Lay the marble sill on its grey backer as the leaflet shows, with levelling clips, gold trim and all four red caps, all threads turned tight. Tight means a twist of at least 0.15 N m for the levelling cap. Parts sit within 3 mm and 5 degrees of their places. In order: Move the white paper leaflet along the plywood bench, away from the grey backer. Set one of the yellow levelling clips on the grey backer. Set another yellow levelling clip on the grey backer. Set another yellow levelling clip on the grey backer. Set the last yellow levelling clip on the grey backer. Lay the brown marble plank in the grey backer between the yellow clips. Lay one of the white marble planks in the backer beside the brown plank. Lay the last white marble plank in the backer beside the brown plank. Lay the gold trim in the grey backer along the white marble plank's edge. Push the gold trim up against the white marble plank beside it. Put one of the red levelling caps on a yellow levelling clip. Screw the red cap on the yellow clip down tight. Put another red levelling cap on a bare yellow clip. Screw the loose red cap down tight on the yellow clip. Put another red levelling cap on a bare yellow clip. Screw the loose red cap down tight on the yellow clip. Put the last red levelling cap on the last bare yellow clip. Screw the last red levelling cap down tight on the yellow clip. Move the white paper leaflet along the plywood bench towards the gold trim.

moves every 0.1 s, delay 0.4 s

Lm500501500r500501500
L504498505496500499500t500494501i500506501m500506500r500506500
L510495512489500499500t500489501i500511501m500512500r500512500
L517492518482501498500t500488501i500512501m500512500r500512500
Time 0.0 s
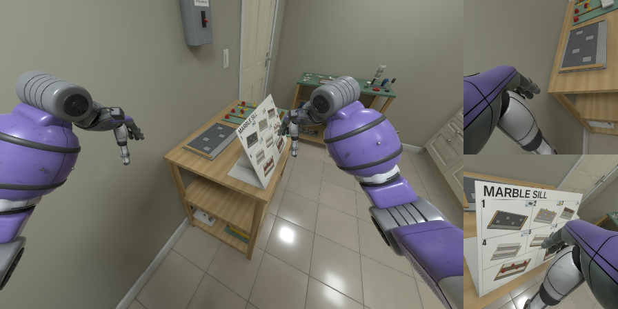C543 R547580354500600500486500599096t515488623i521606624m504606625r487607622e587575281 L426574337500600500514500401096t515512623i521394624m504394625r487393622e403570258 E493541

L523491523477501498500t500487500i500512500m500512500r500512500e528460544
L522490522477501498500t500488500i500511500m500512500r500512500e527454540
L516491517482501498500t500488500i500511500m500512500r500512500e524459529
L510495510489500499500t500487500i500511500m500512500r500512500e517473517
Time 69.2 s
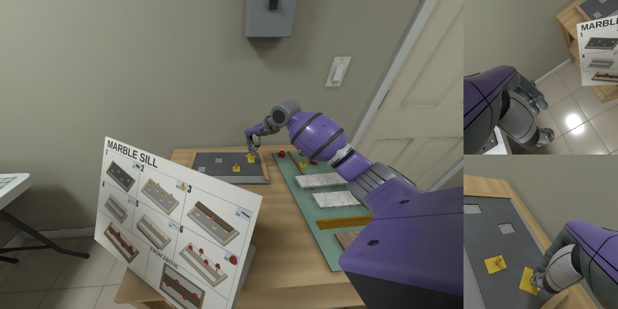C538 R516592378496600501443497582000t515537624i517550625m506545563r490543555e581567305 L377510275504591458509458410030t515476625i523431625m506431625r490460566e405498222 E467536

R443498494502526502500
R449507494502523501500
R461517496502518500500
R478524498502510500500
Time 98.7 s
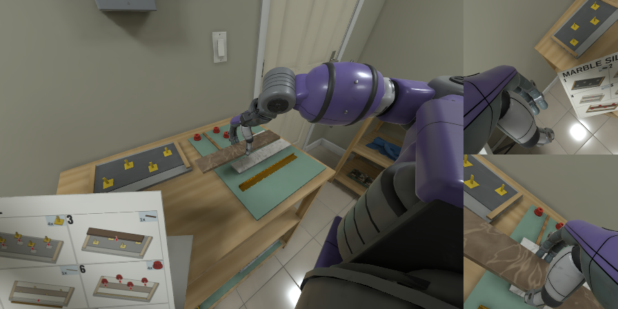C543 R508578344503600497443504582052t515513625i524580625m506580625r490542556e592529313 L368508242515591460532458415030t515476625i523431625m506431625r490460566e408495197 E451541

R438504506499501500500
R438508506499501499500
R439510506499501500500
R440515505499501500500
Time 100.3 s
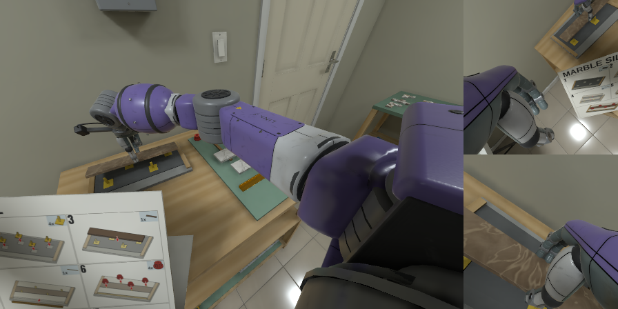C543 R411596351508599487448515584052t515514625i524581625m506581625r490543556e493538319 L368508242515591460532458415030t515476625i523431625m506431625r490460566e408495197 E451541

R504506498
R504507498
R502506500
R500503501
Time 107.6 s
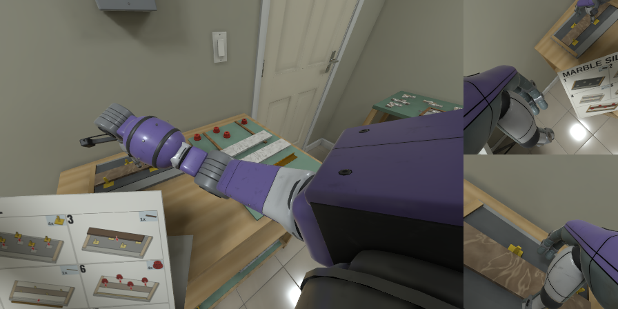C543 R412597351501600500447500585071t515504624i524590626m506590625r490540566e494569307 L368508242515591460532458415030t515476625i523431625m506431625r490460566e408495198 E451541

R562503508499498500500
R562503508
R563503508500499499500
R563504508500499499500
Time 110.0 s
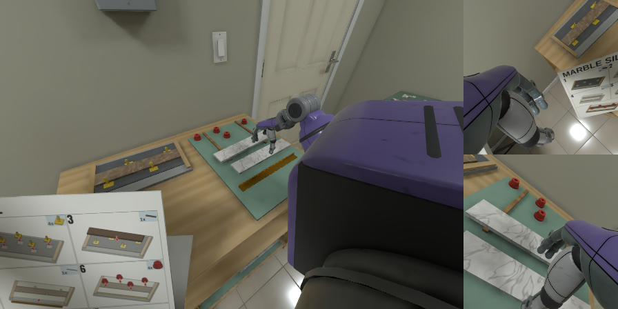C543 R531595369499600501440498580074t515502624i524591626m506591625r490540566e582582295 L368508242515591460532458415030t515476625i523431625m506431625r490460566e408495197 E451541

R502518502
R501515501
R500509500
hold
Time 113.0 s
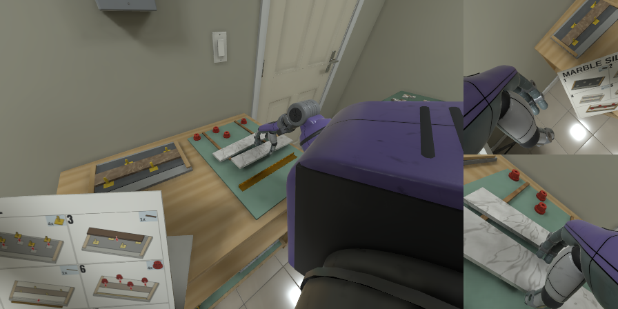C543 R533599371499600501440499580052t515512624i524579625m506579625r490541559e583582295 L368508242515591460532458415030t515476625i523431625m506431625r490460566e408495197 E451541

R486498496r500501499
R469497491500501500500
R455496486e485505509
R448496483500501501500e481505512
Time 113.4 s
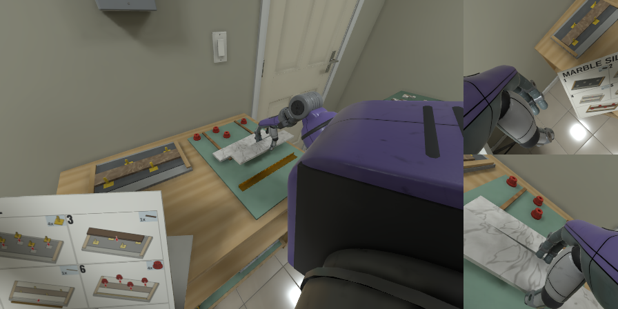C543 R533595371499600501440499580052t515512624i524579625m506579625r490542557e583580296 L368508242515591460532458415030t515476625i523431625m506431625r490460566e408495197 E451541

R445496483500502502500
R445497483
R445496483501501501500
R446496483501501501500
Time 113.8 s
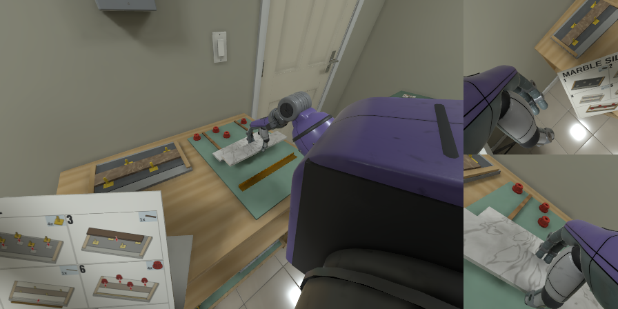C543 R522595368499600501440499580052t514512624i524579625m506579625r490543556e579581299 L368508242515591460532458415030t515476625i523431625m506431625r490460566e408495197 E451541

R445496483500501501500
R445496483500501501500e455508512
R445497482500501501500
R445496482500501502500
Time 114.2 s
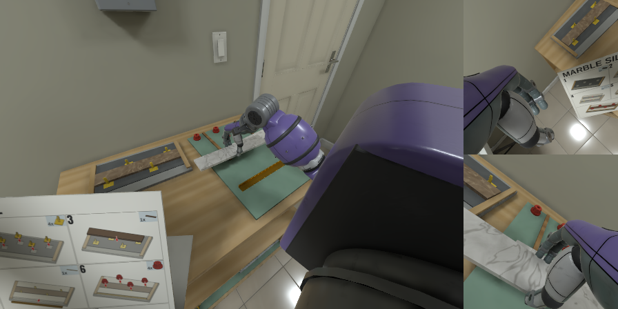C543 R498594360498600501442498582052t514512624i524579625m506579625r490543556e569582306 L368508242515591460532458415030t515476625i523431625m506431625r490460566e408495197 E451541

R446496483501502502500
R445496483
R446496483500501501500
R445496482500501501500
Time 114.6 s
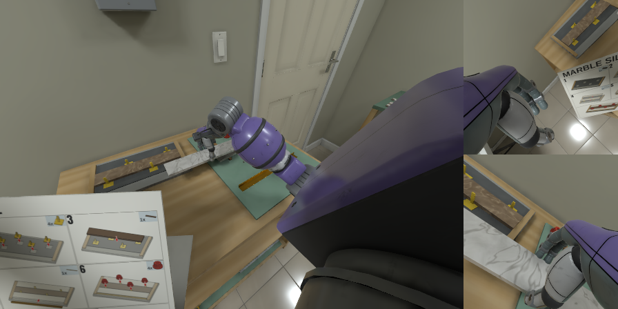C543 R474593352497600502444497583052t514512624i524579625m506579625r490543556e550585311 L368508242515591460532458415030t515476625i523431625m506431625r490460566e408495197 E451541

R445496482
R446497483501501501500
R451503485
R459511487500501501500
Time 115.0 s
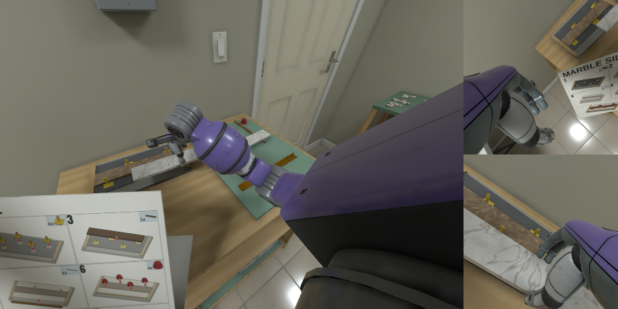C543 R451592345496600502446496584052t514512624i524579625m506579625r490543556e529585310 L368508242515591460532458415030t515476625i523431625m506431625r490460566e408495197 E451541

R475520491500501501500
R491525497
R500518500
R501506500
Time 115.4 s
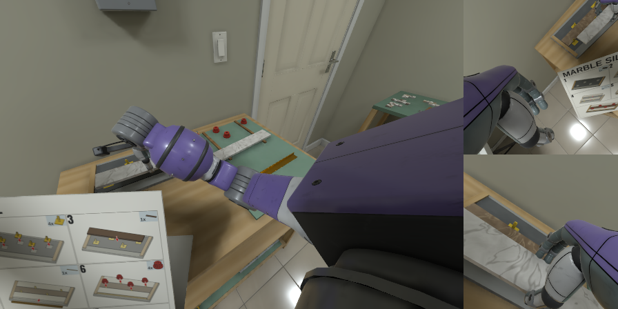C543 R428592337495600503447495585052t514512624i524579625m506579625r490543556e509582306 L368508242515591460532458415030t515476625i523431625m506431625r490460566e408495197 E451541

hold
hold
R500503501501500501500
R499507501501500502500
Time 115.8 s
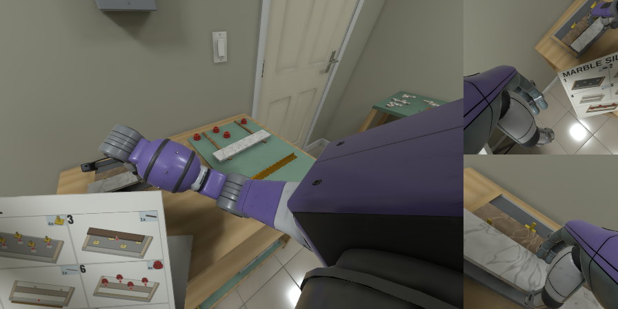C543 R421600334495600503448495585052t515512624i524579625m506579625r490543556e505584302 L368508242515591460532458415030t515476625i523431625m506431625r490460566e408495197 E451541

R499508500
R500505500
R500503500
R501501500
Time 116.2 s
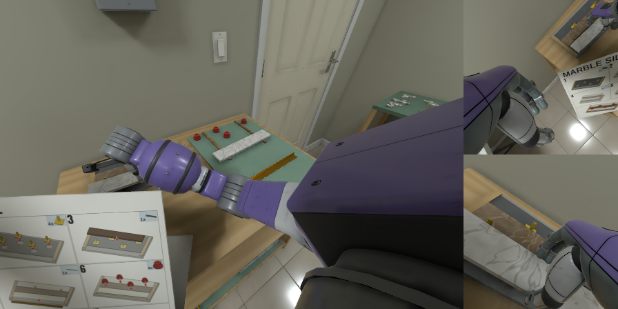C543 R421601335494600504448494585052t515512624i524579625m506579625r490543556e506584302 L368508242515591460532458415030t515476625i523431625m506431625r490460566e408495197 E451541

R502500501
R503499501
R502500501501500499500
R501502500
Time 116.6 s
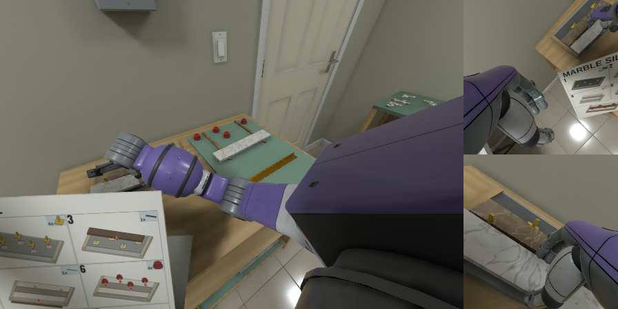C543 R421604335493600504448493585052t514512624i524579625m506579625r490543556e507586301 L368508242515591460532458415030t515476625i523431625m506431625r490460566e408495197 E451541

R500503500501500498500
R500502500501500498500
R500500500
R500500500501500499500
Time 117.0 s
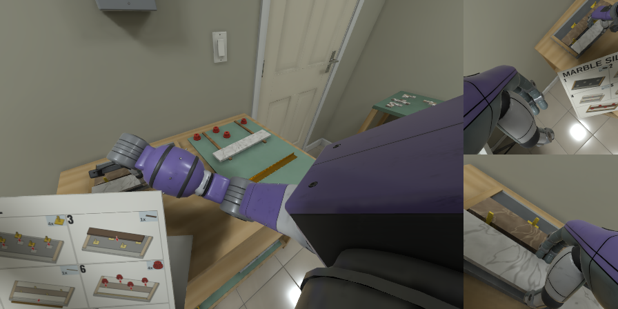C543 R421605335493600505448493585052t515512624i524579625m506579625r490543556e508586301 L368508242515591460532458415030t515476625i523431625m506431625r490460566e408495197 E451541

hold
hold
Rt501518498i499490499m500492499
Rt499500500i500499500m500499500
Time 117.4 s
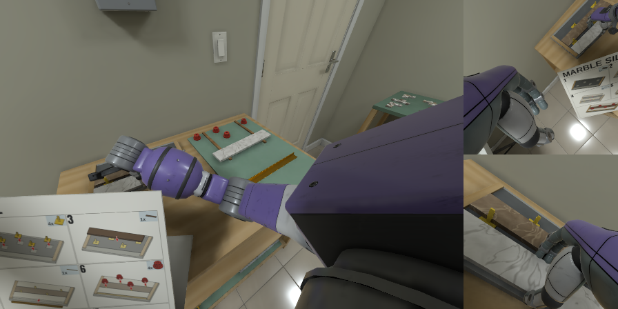C543 R421606335495600506448493585052t515512624i524579625m506579625r490543556e507586301 L368508242515591460532458415030t515476625i523431625m506431625r490460566e408495197 E451541

R501498498503500502500t500499500i500501500m500501500
R502497496506500503500t500499500i500502500m500502500
R502497496507500504500t500499500i500502500m500502500
R501498498506500504500t500498500i500502500m500502500
R499500501t500497500i500503500m500503500r500499504e504500502
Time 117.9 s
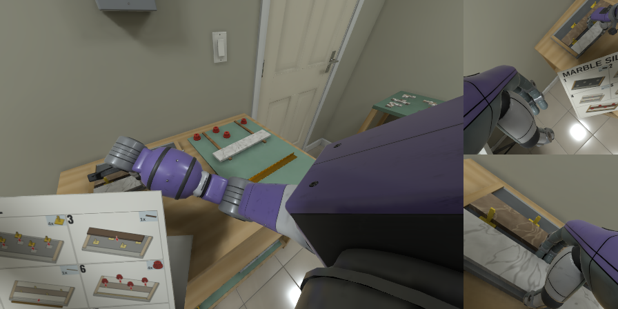C543 R421606335496600507448492585053t515511624i524579626m507580625r490543556e507586301 L368508242515591460532458415030t515476625i523431625m506431625r490460566e408495198 E451541

R497500504t500499500r500498506
R496499506r500497507
R496499505t500502500r500499505
R497500506t501505500r500500504
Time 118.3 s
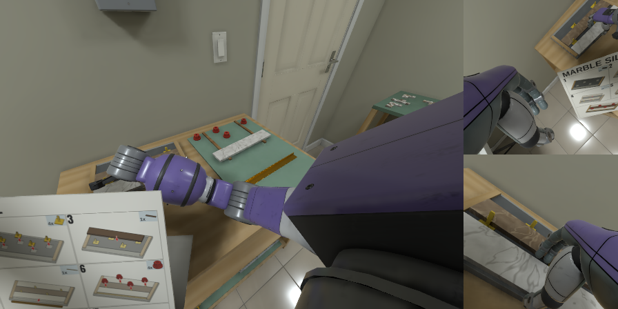C543 R422605334490598516448481584059t515509624i524582626m507582625r490543556e510588300 L368508242515591460532458415030t515476625i523431625m506431625r490460566e408495198 E451541

R496500504t501506500
R491500497t501506500r500500502
R484500489t500506500
R480500487e485493498
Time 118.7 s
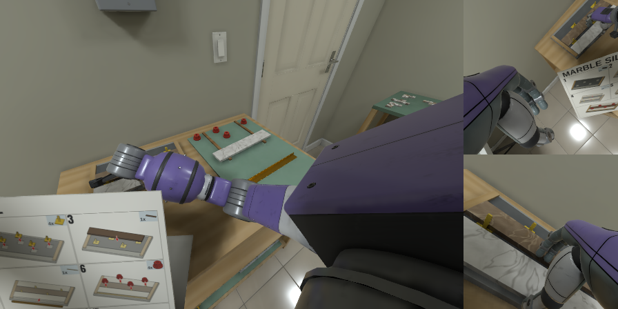C543 R420605336490598516448481584064t514505624i524584626m507584625r490540564e509587301 L368508242515591460532458415030t515476625i523431625m506431625r490460566e408495198 E451541

R481500489e487489503
R488500497e491491504
R494500503
Rt501502500
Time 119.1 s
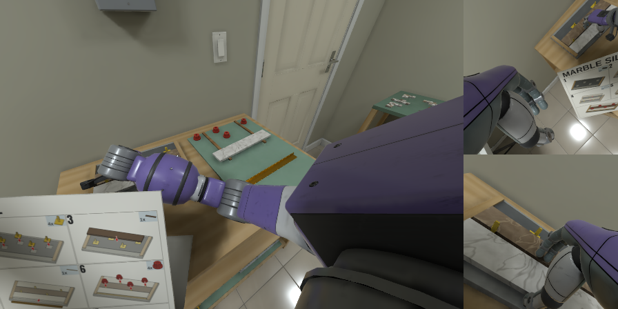C543 R415605334490598516448481584059t515510624i524584626m507584625r490540566e506586300 L368508242515591460532458415030t515476625i523431625m506431625r490460566e408495197 E451541

hold
hold
hold
R498500501
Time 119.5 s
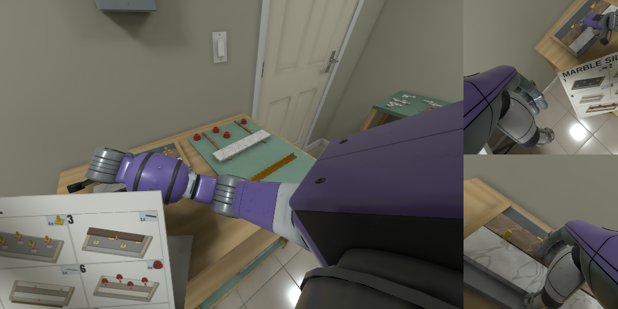C543 R411605333490598516448481584060t514509624i524584626m507584625r490540566e501583301 L368508242515591460532458415030t515476625i523431625m506431625r490460566e408495198 E451541

R496500502
R496500502501500500500
R498500501t502504501
Rt503506501
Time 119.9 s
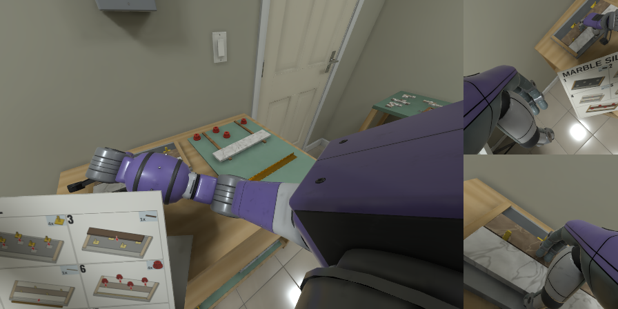C543 R411605333490598516448481584060t515509624i524584626m507584625r490540566e501582301 L368508242515591460532458415030t515476625i523431625m506431625r490460566e408495198 E451541

hold
Rt503507500
R499501502t503508500
R499501502500500501500
R499500502
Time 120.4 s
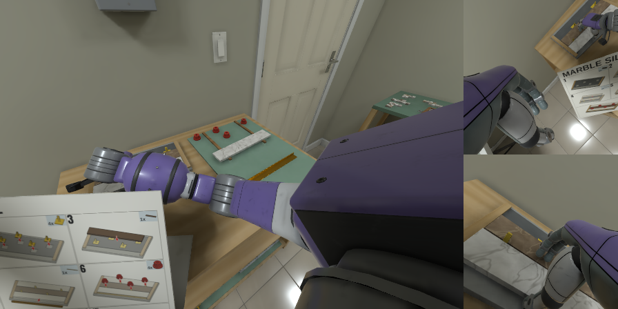C543 R410605333490598517448481583062t514507625i524584626m507584625r490540566e501582301 L368508242515591460532458415030t515476625i523431625m506431625r490460566e408495198 E451541

Rt503509500
R499500502500500500500t503510500
hold
Rt503511499
R499501501t503512499
R499501500
R498500502t502512500
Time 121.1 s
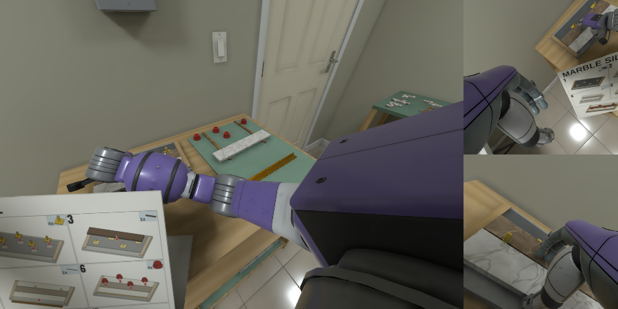C543 R410605334490598516448481583063t515506625i524584626m507584625r490540566e501582301 L368508242515591460532458415030t515476625i523431625m506431625r490460566e408495198 E451541

R497500504t502512500
hold
Rt503514500
hold
Rt503515500
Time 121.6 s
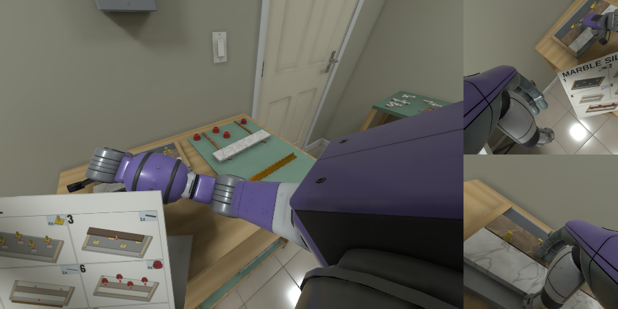C543 R410605333490598516448481583061t515508624i524584626m507584625r490540566e501582301 L368508242515591460532458415030t515476625i523431625m506431625r490460566e408495198 E451541

Rt503516499
R499500502
R499500501t503517499
R498500503
R497500506t504517499
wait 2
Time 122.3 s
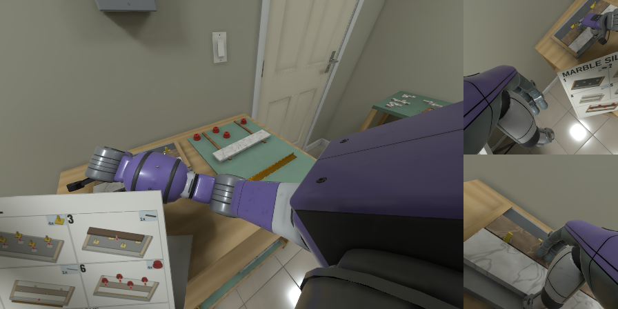C543 R409605333490598516448481583062t515507624i524584626m507584625r490540566e500582301 L368508242515591460532458415030t515476625i523431625m506431625r490460566e408495198 E451541

Rt503519499
Rt503520499
Rt503521499
R498500503
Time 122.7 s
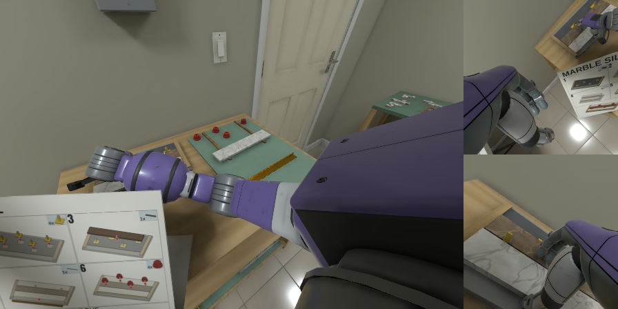C543 R409605334490598516448481583063t515506624i524584626m507584625r490540566e500582301 L368508242515591460532458415030t515476625i523431625m506431625r490460566e408495198 E451541

R499500502502501500500t504522499
R498500505
R496500507
R496500507t503522499
hold
Rt502520498
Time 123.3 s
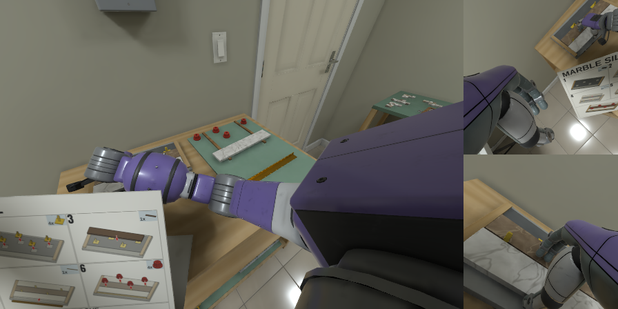C543 R409605334490598517448481583061t515508624i524584626m507584625r490540566e500582301 L368508242515591460532458415030t515476625i523431625m506431625r490460566e408495198 E451541

hold
R499499503t501515498i500503500m500502500
R500492501t501509500i500507500m500507500
R502483499t501507500
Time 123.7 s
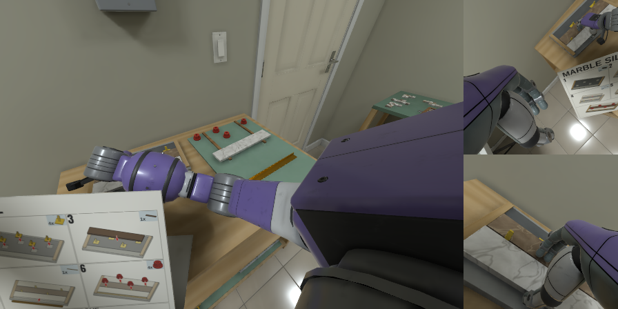C543 R408605335490598517448481583058t516511625i524584626m507584625r490540566e499581301 L368508242515591460532458415030t515476625i523431625m506431625r490460566e408495198 E451541

R502472500t500505500
R504468501t499493500
R519472509499499500500t498486500
R539485518498498499500t498486500e530502520
R551496524498498499500e543506522
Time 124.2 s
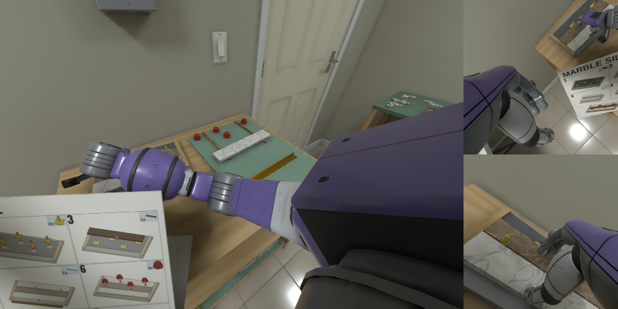C543 R409600334490598517448480583057t517518625i524590626m507590625r490540566e499581301 L368508242515591460532458415030t515476625i523431625m506431625r490460566e408495197 E451541

R557500527498499498500e549506519
R557502526497498498500
R557502527497498498500
R557502527497498498500
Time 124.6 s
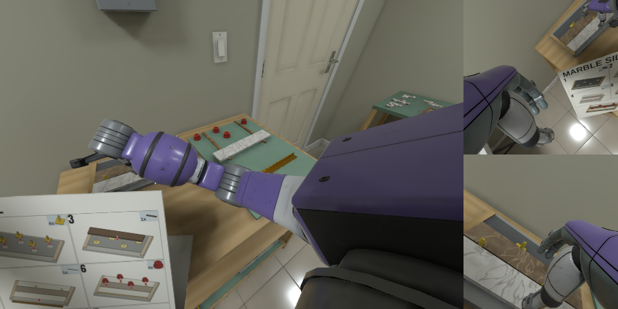C543 R420591339490598516447481583071t515505625i524591626m507591625r490540566e504579306 L368508242515591460532458415030t515476625i523431625m506431625r490460566e408495198 E451541

R558502527497498498500
R558502527
R557502527498499498500
R556502527497498498500
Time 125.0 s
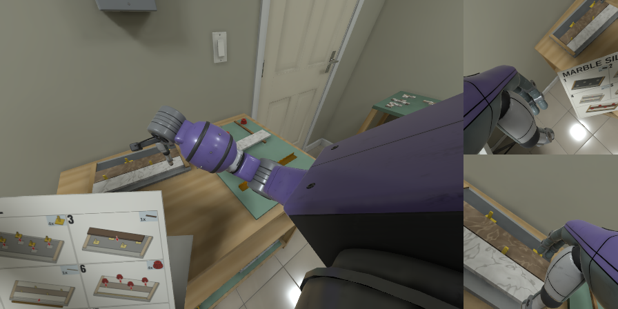C543 R444591351492599512444486582073t515503625i524591626m507591625r490540566e526581314 L368508242515591460532458415030t515476625i523431625m506431625r490460566e408495197 E451541

R557502528497498498500e549482501
R557502527498499498500
R556501526498499498500
R555501526498498498500
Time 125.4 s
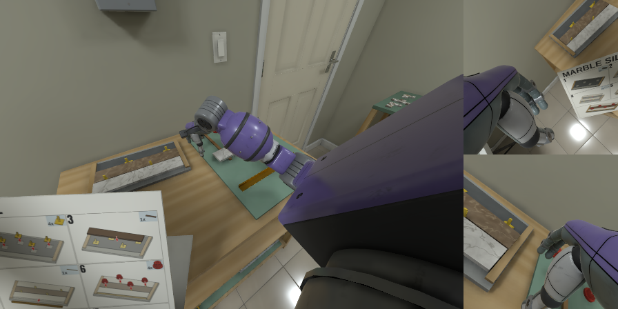C543 R469592363494599509442490581073t515503625i524591626m507591625r490540566e548579316 L368508242515591460532458415030t515476625i523431625m506431625r490460566e408495197 E451541

R554502526498498498500
R547502522498499499500
R535501517498499499500
R520500510
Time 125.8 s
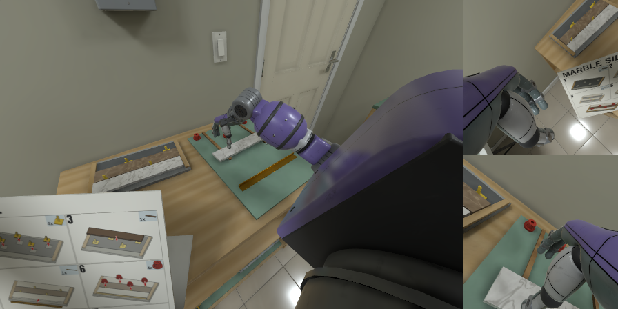C543 R493593375496600505440494579073t515503625i524591626m507591625r490540566e568571316 L368508242515591460532458415030t515476625i523431625m506431625r490460566e408495198 E451541

hold
hold
hold
R502511503500500499500
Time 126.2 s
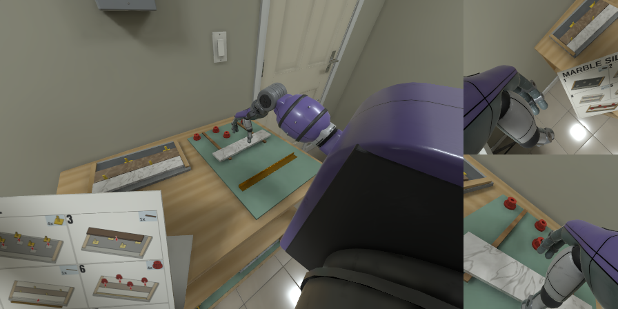C543 R510593383498600502438497578073t515503625i524591626m507591625r490540566e578566314 L368508242515591460532458415030t515476625i523431625m506431625r490460566e408495198 E451541

R504521505
R504523505
R502520503
R501518502
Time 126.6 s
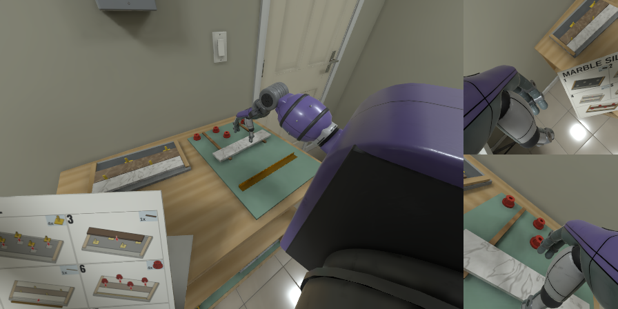C543 R512593385498600502438497578073t515503625i524591626m507591625r490540566e578565314 L368508242515591460532458415030t515476625i523431625m506431625r490460566e408495198 E451541

R500515501500500499500
R500509500
R500503500500500500500
hold
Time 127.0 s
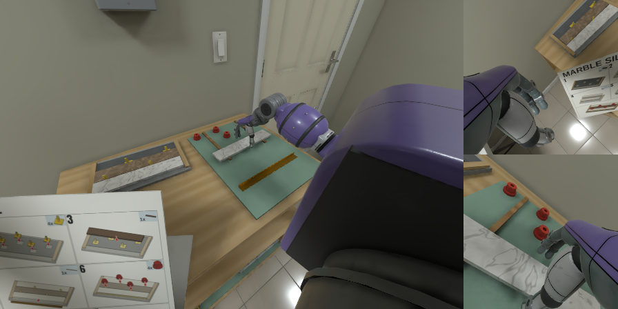C543 R513603386499600502437498578073t515503625i524591626m507591625r490540566e578568312 L368508242515591460532458415030t515476625i523431625m506431625r490460566e408495198 E451541

hold
Ri500498500m500497500
Rt500502500i500496500m500495500
Rm500495500
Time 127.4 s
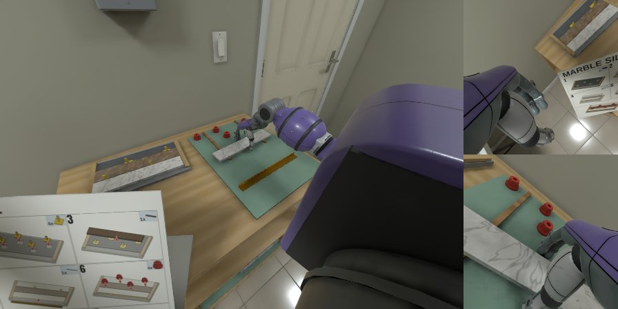C543 R513606386500600502437498578073t515503625i524591626m507591625r490540566e577569312 L368508242515591460532458415030t515476625i523431625m506431625r490460566e408495198 E451541

Ri500496500m500495500
Rt500502500i500496500m500495500
Ri500496500m500495500
Rt500502500i500496500m499500500
Rt500502500i500496500m500501500
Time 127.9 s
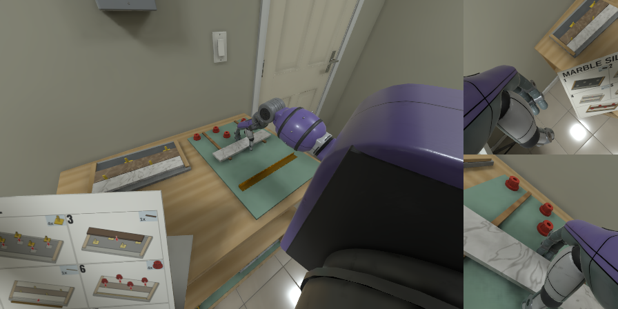C543 R513606386499600502437498578068t515504625i524587626m507586625r490540566e577570312 L368508242515591460532458415030t515476625i523431625m506431625r490460566e408495198 E451541

Rt500502500i500501500
Rt500503500
hold
Rt500503500
Rt500503500
hold
Rt500503500
hold
Rt500503500
